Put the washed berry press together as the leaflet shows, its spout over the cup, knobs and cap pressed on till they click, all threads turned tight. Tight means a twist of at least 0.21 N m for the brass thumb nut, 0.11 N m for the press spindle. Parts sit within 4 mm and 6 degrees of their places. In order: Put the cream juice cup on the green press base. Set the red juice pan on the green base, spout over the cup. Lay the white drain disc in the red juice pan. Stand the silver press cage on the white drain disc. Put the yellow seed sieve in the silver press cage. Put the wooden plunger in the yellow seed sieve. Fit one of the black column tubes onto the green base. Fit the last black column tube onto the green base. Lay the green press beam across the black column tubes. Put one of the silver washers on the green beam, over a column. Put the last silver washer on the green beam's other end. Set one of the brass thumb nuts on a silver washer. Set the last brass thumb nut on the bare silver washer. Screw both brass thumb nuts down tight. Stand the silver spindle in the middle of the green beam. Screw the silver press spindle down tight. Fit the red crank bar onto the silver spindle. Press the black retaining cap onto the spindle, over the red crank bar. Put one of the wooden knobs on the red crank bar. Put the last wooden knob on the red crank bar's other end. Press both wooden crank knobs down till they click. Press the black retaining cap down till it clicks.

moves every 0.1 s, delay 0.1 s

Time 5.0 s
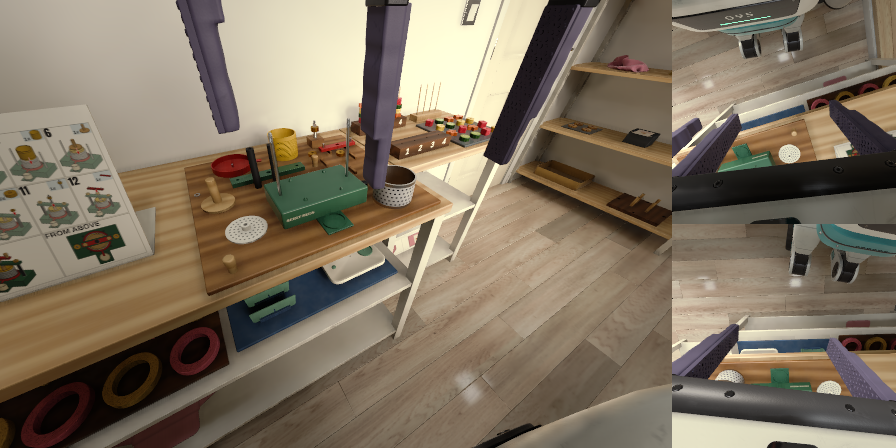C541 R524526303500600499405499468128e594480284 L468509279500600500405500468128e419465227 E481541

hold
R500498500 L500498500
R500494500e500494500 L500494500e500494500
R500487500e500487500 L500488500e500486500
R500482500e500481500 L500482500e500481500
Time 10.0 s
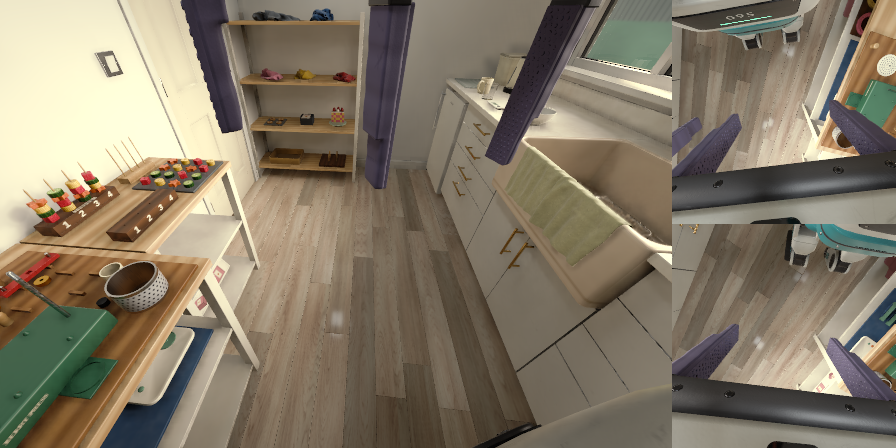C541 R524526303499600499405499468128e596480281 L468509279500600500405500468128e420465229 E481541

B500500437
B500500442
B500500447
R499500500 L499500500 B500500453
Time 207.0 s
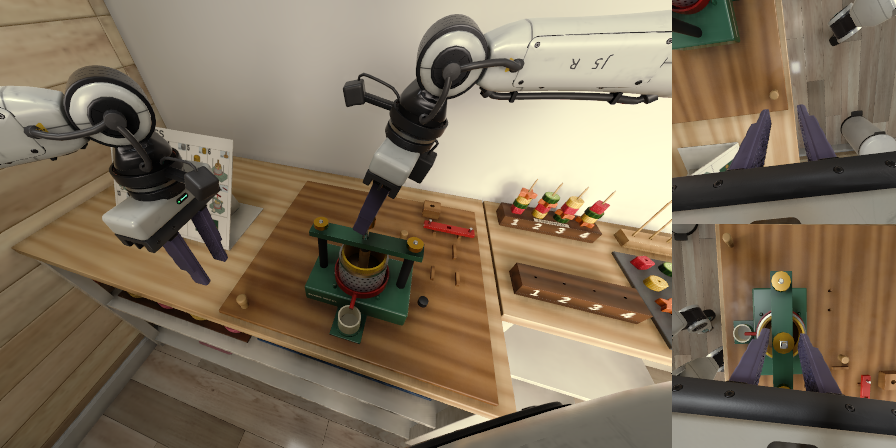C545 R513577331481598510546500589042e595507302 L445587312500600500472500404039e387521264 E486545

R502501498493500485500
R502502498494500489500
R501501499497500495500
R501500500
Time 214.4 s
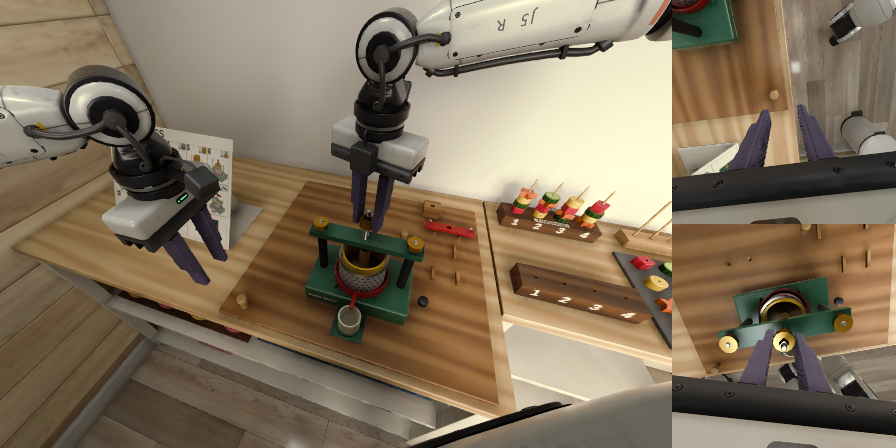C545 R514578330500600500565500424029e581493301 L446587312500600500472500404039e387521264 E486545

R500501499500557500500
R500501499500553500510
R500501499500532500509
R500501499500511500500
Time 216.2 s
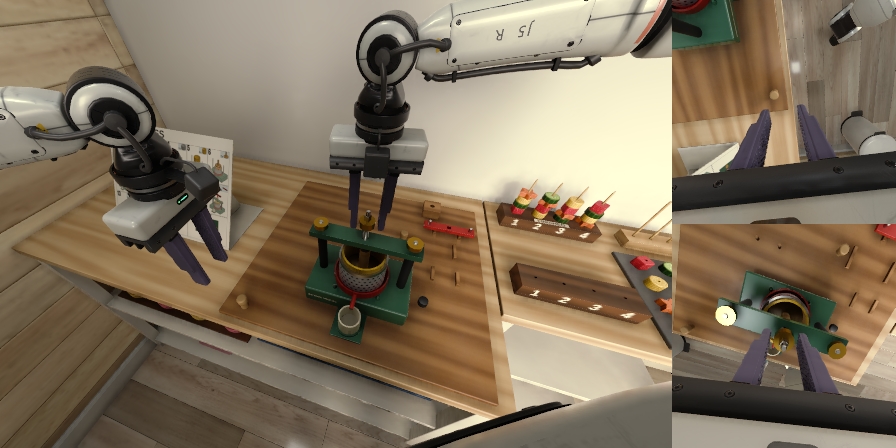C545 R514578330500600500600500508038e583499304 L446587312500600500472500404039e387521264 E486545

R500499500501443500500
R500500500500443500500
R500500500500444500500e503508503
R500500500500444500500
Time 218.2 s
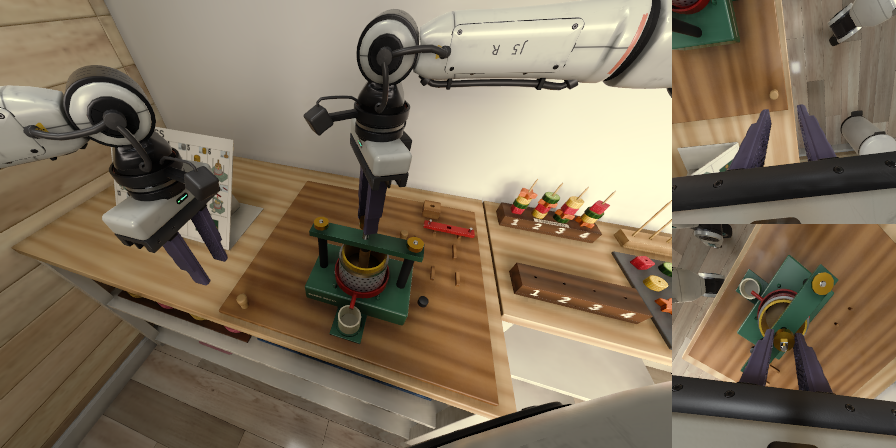C545 R514578330500600500504500600029e585506307 L446587312500600500472500404039e387521264 E486545

R500501500500557500500e499490496
R500501500500556500500
R500501500500556500500
R500501500500557500500e498489496
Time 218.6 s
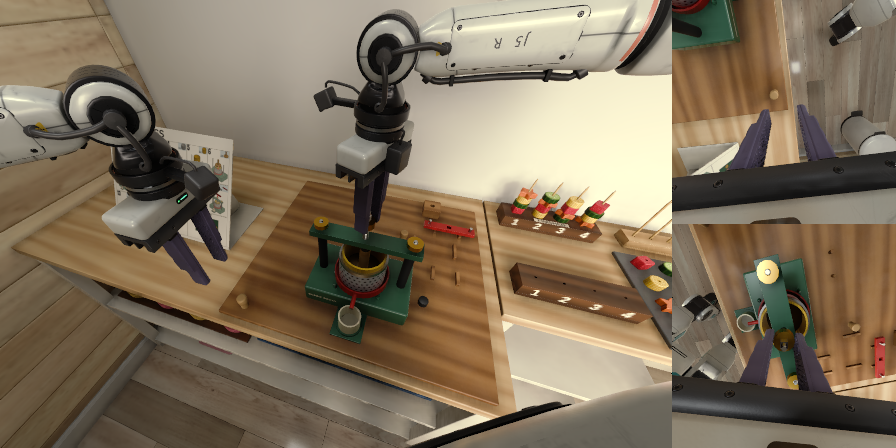C545 R514578330500600500579500561029e584502305 L446587312500600500472500404039e387521264 E486545

R500501499500557501500
R500501499500556500500
R500501499500556500500
R500501499500557500500e496487494
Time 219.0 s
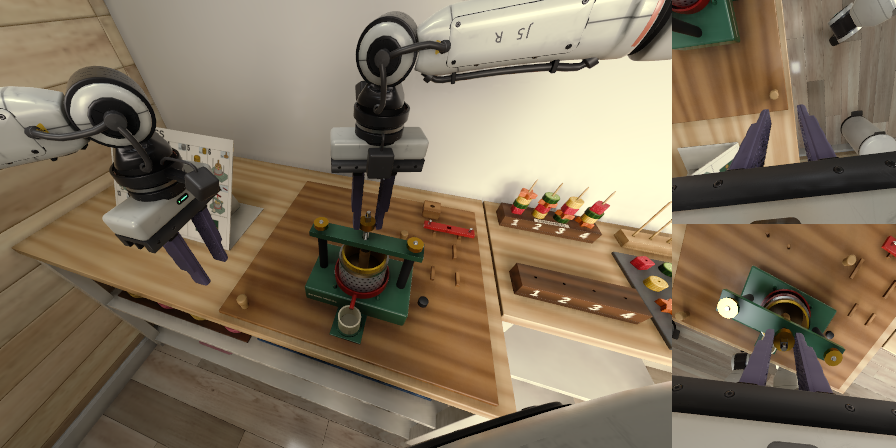C545 R514579330500600500598500479029e583498303 L446587312500600500472500404039e387521264 E486545

R500501499500557500500
R500501499500556500500
R500501499500556501500
R500501499500557500500e494486492
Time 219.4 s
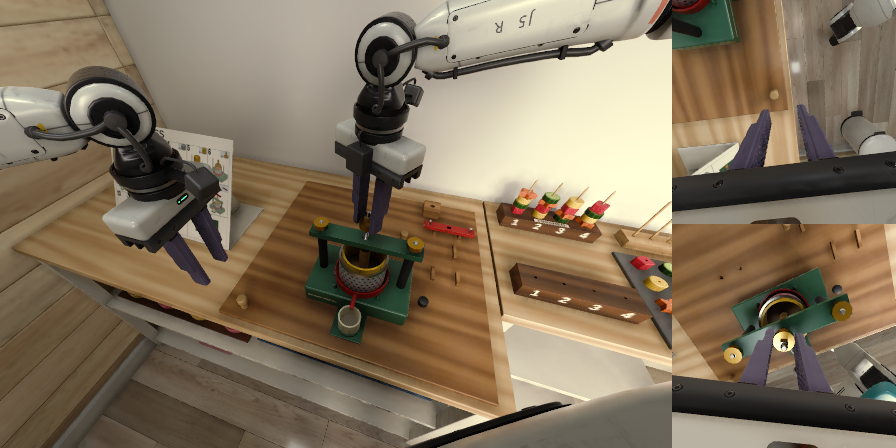C545 R514579330500600500547500412029e581493301 L446587312500600500472500404039e387521264 E486545

R500501499500553500510
R501501499500532500509
R501501499500511500500
hold
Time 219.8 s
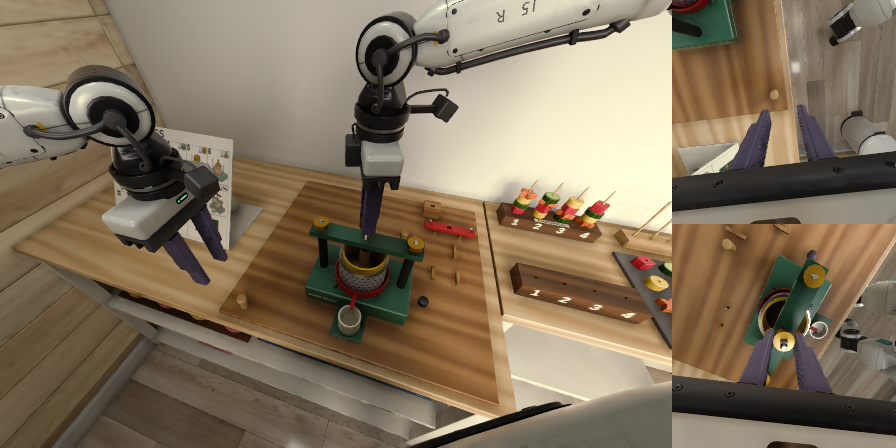C545 R514579330500600500497500400035e579489299 L446587312500600500472500404039e387521264 E486545

hold
hold
hold
hold
R500500500500475500500
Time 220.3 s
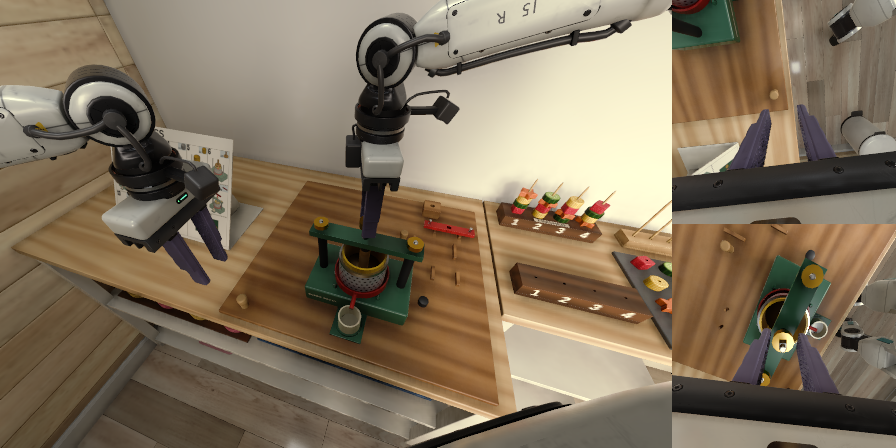C545 R514579330500600500497500400038e579489299 L446587312500600500472500404039e387521264 E486545

R499500500500451500500
R499500501500444500500
R500500501500444500500e505510505
R500500500500444500500
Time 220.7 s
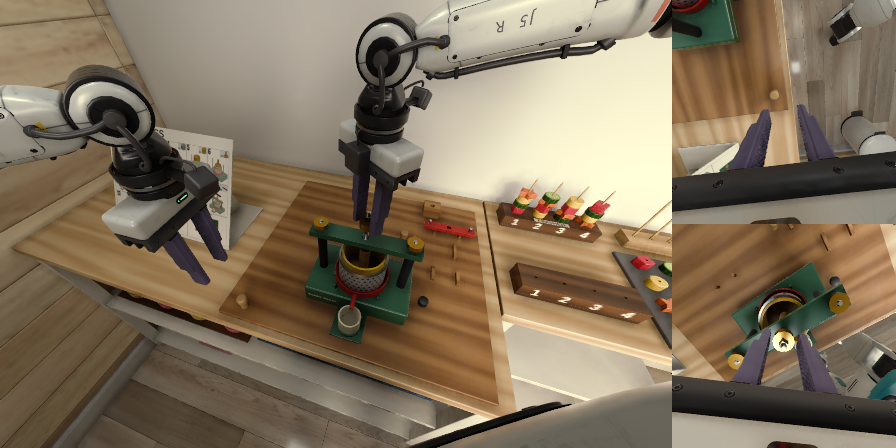C545 R514579330500600500570500429038e581494302 L446587312500600500472500404039e387521264 E486545

R500500500501444500500
R500500500501443500500
R500500500500443499500
R500500500500444499500e502509504
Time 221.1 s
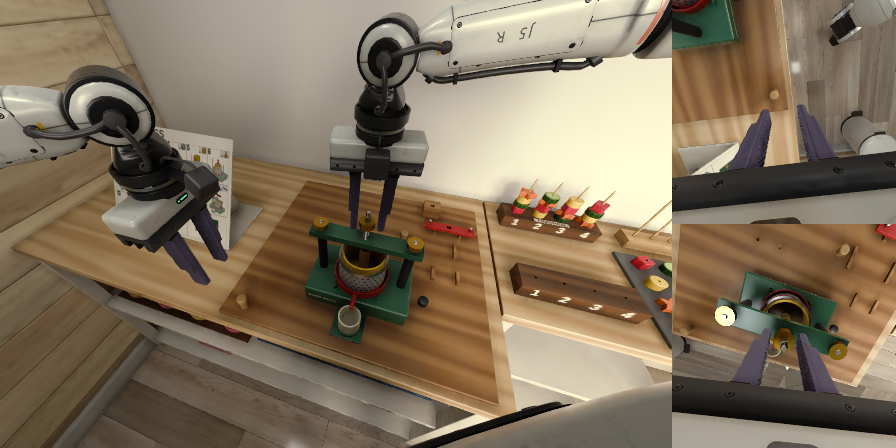C545 R514579330500600500600500508038e583500304 L446587312500600500472500404039e387521264 E486545

R500500500500444500500
R500500500500443500500
R500500500500443500500
R500500500500444500500e501507503
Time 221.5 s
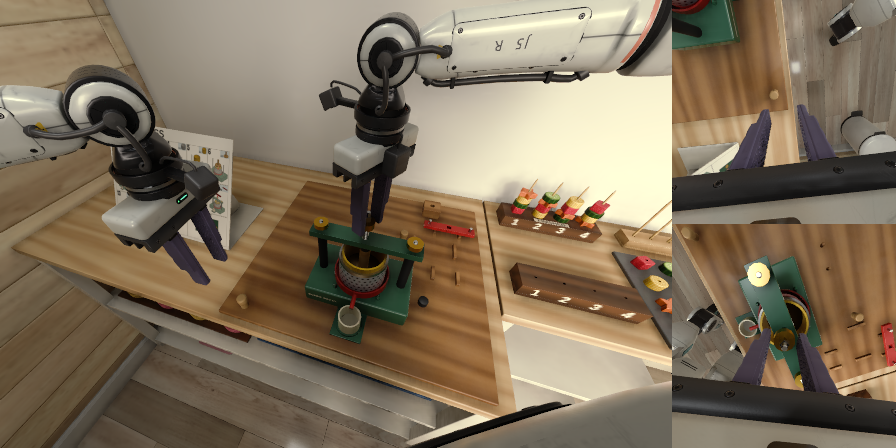C545 R514579330500600501558500582038e585505306 L446587312500600500472500404039e387521264 E486545

R500500500500444499500
R500500500500443499500
R500501500500443499500
R500500500500444500500e501507502
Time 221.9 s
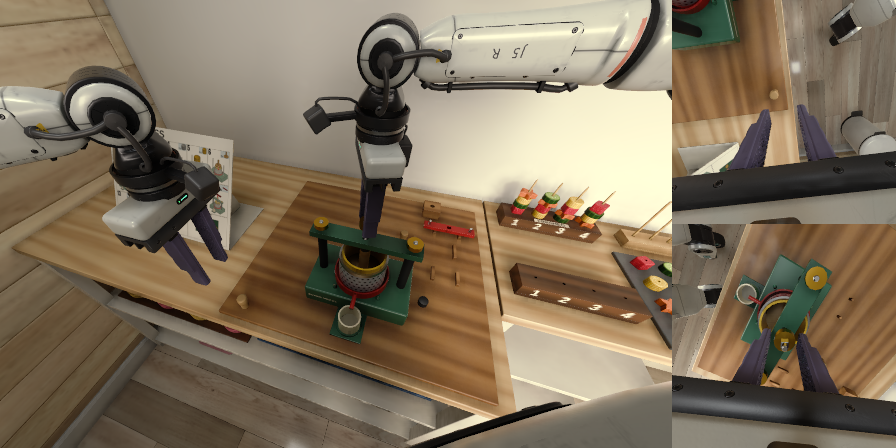C545 R514579330500600501475499597038e585509307 L446587312500600500472500404039e387521264 E486545

R500500500499448500478
R500500500499466500500
R500500500500486500500
hold
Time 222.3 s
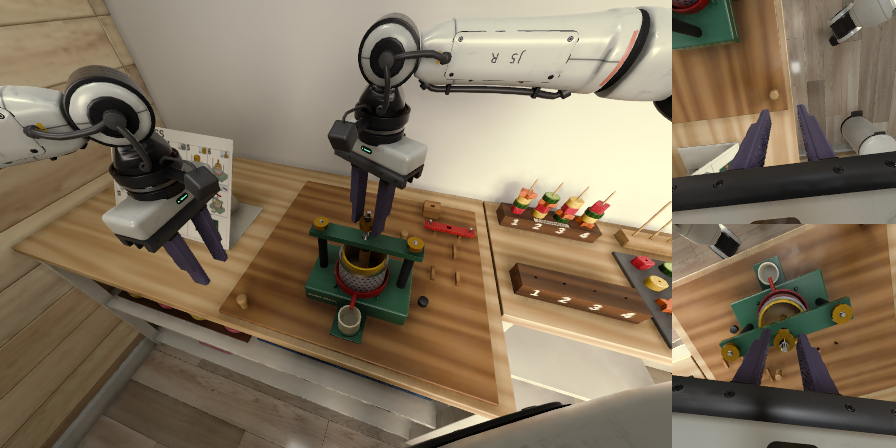C545 R514579330500600500429500571038e586510308 L446587312500600500472500404039e387521264 E486545

R500500500500501500500
R501500500500502500500
R501500500500506500500
R500500500500526500500
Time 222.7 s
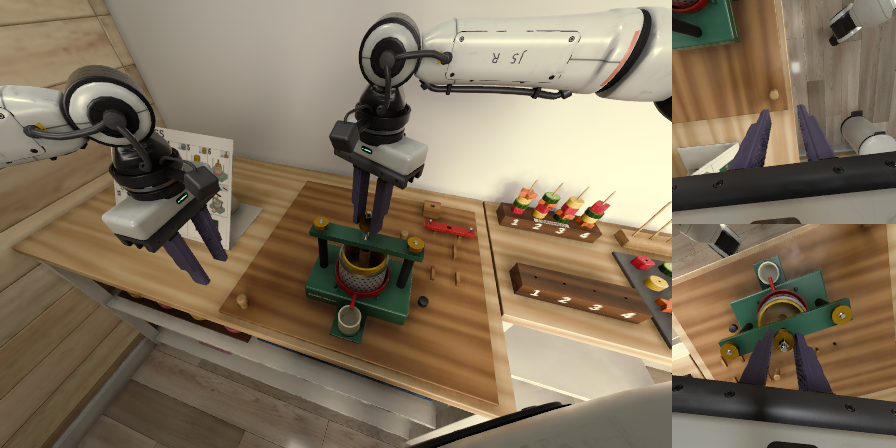C545 R514579330500600500432500573029e586510308 L446587312500600500472500404039e387521264 E486545

R500500500500547500500e498492498
R500500500500555500500
R501500500500556500500e498490497
R501500500500556500500
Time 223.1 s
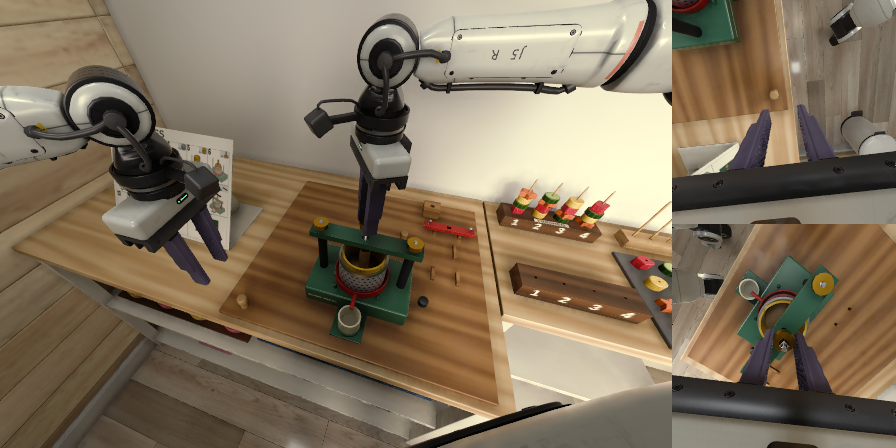C545 R514579330500600500504500600029e585507307 L446587312500600500472500404039e387521264 E486545

R501500500500557500500
R501500499500557501500e498490496
R501500499500556501500
R500500499500556500500
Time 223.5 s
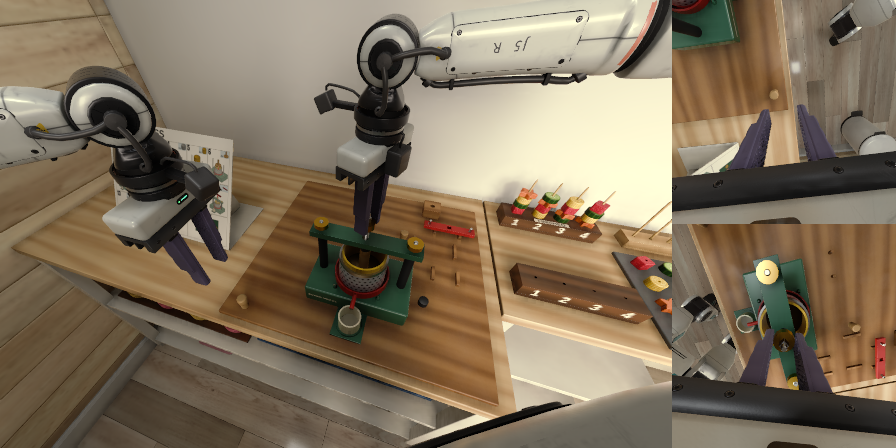C545 R514579330500600500572500569029e585504306 L446587312500600500472500404039e387521264 E486545

R500500499500557500500
R500500499500557501500e497488495
R500501499500556501500
R500501499500556501500
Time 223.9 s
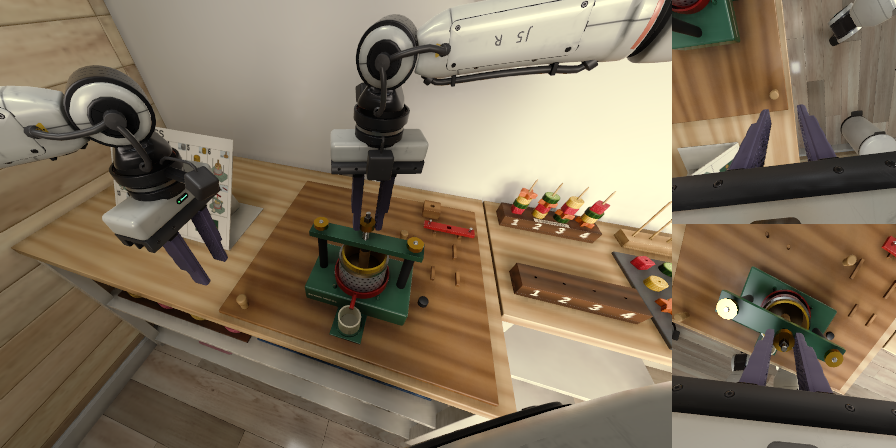C545 R514579330500600500598500479029e583498303 L446587312500600500472500404039e387521264 E486545

R500501499500557501500e495488494
R500501499500557501500
R500501499500556501500
R500501499500556501500
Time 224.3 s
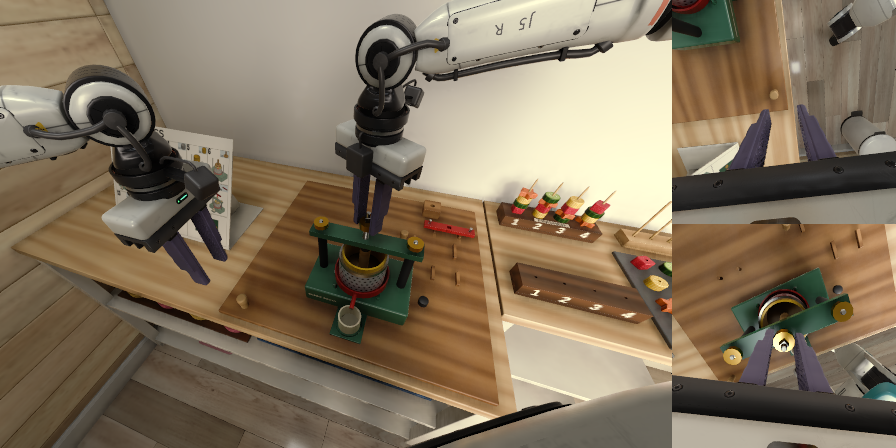C545 R514579330500600500547500412029e581493301 L446587312500600500472500404039e387521264 E486545

R500501499500553500510e493486493
R500501499500533500509
hold
hold
